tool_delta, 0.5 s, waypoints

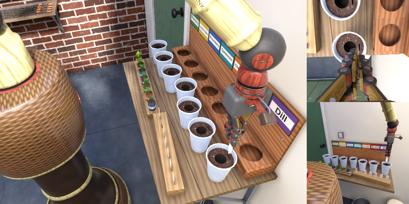R 192 521 376, 0 100 0, 97 0 25, 0. Base. Camera 722, -4 70 71, 100 6 0

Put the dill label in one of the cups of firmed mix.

R500502513500500502501 B500500500
